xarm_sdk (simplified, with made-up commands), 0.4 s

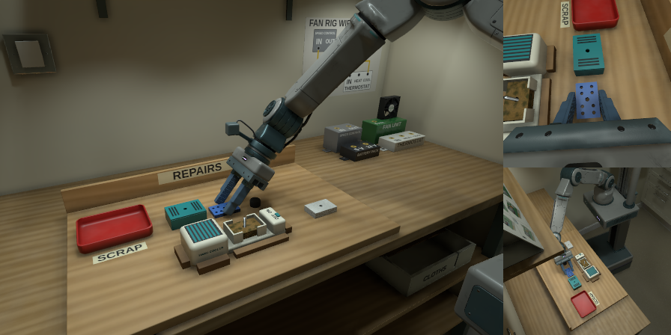R 544 437 38, -5 63 -77, 100 8 1, 38. Base. Camera -19 617 387, 84 -36 -41, -40 -92 0
arm.set_servo_cartesian([544.4, 436.8, 37.8, 179.6, -39.2, 94.8])
arm.set_gripper_position(290)
base.move(0.0, 0.0, 0.0)

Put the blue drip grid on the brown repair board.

arm.set_servo_cartesian([543.6, 436.6, 36.9, 179.5, -39.2, 95.3])
arm.set_gripper_position(460)
